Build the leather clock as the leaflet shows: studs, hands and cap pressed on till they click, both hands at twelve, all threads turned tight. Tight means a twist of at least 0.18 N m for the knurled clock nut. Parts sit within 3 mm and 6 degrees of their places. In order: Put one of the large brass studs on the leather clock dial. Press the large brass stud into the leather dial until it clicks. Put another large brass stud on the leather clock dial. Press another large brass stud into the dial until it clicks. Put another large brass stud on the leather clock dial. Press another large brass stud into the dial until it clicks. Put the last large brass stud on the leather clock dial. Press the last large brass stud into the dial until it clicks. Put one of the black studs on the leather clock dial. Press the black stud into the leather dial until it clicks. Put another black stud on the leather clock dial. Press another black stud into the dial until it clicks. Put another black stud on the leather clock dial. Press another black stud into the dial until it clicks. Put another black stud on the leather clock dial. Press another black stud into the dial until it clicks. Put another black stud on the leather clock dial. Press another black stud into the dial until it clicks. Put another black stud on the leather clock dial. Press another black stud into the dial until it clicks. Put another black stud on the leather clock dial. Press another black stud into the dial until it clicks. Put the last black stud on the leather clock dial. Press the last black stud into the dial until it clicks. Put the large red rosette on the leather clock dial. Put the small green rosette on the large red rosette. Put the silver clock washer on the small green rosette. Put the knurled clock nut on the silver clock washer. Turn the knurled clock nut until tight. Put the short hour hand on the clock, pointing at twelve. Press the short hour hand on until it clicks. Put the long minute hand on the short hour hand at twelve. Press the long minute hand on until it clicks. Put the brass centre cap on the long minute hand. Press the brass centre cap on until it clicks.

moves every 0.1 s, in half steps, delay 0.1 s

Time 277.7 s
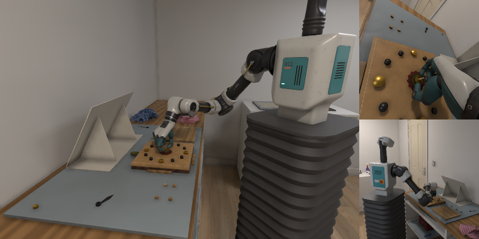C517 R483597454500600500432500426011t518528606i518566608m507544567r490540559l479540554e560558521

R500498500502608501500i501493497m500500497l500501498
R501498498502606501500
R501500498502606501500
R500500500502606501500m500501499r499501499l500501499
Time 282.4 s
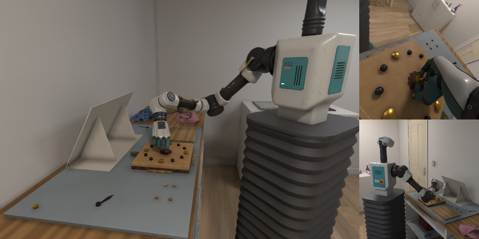C517 R483598453500600500520500402012t517527606i518565607m507544572r490540564l479539558e546557512

R501496503500600500500m500500497r500500497
R501498503499602502500m500500497r500500497l500500498
R502498501499602502500i501492497m500500497r500500497l500500498
R502498501499604502500m500500497l500500498
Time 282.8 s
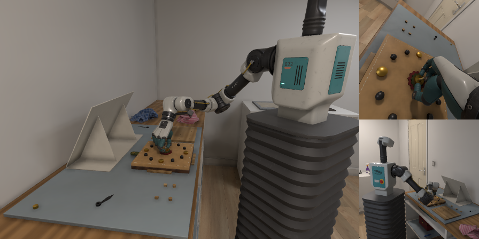C517 R483598454500600500451500413011t517528606i518565608m507544568r490540560l479540555e556555522

R500498500500608500500m500500497r500501497l500501498
R500498500502612501500m500500497l500501498
R500498500502614501500
R503498499502616501500m500501498r499501499l500501499
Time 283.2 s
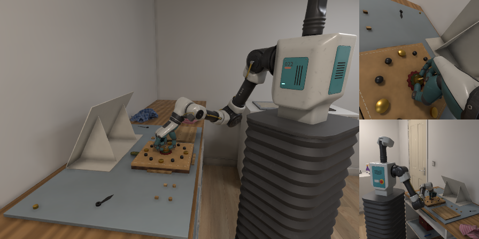C517 R483597454500600500405500467011t518528607i517564608m507544564r491541557l479541552e569571507

R501500498500618500500
R501498498502604501500
R501498498502582501500r500502499
R501498498502550501500
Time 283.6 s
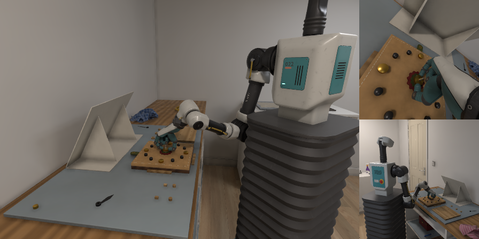C517 R484597454500600499405500533012t517528607i518564608m507545563r490541557l478541551e575580476

hold
hold
hold
Rt501503498i501495498
Rt500501500i500499500
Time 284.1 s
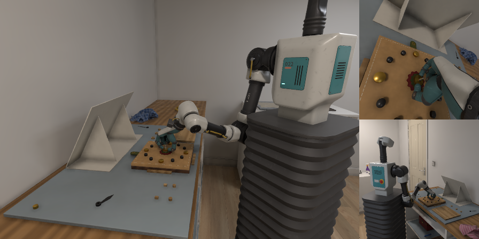C517 R484598454499600500415499553012t517528607i518564608m507545563r490543556l478541551e574580469

Rt500498500i500502500
Rt499496500i499504500
Rt499494500i499507499m500500501r500499501l500500501
Rt499494500m500499505r500498504
Rt501498500m500498507l501498505
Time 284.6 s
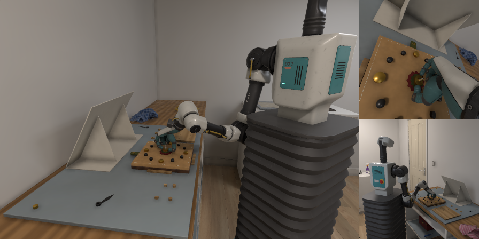C517 R484598454499600500415499552019t516523607i517570608m507545563r490542556l478541552e574580469

Rt501501499i500501500m500498507r500499507l500499503
Rm500500506l501497504
R501496498i500499500m500501504r500500504l501498503
R501494498500494500500m499501503r500500502l501499503
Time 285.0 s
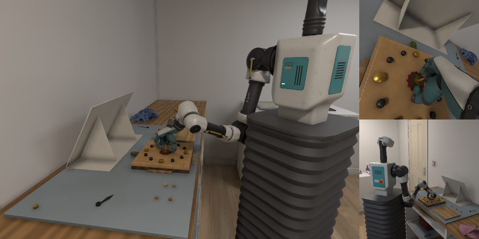C517 R484598454499600500415499552020t517522606i517572608m507543572r490541563l479539556e574580469

R501494498500476500500r500500502
R500496500501450498500m500500501
R500496500500422500500l500501501
R500496500500402500500
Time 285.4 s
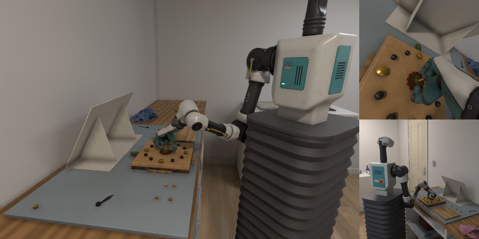C517 R483597454500600501405500532019t517523606i517571608m506543574r490541566l479539558e574580473

R501496498500390500500
R501496498500388500500l500500501
R501496496498388499500
R502496494498390499500
